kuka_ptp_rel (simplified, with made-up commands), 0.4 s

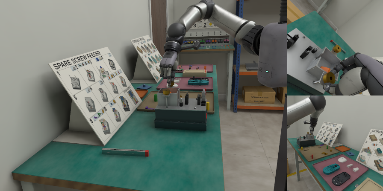R joints 137 45 45 116 -62 -35 -3, 458 -49 143, 0 -1 -100, 56 83 -1, 9, tips 11 24 104, 14 54 105, 5 37 57, -9 34 51. Torso joints 689. Base. Camera 614 802 369, -6 -95 -30, -99 8 -6

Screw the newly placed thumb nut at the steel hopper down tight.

PTP_REL {A1 14.66, A2 -24.42, A3 -12.52, A4 6.00, A5 -20.61, A6 6.00, A7 65.66}
GRIP(0.0)
SET_thumb({thumb_x 1.9, thumb_y 0.1, thumb_z 0.0})
SET_middle({middle_x 0.0, middle_y 0.1, middle_z -3.1})
SET_ring({ring_x 0.0, ring_y 1.0, ring_z -2.9})
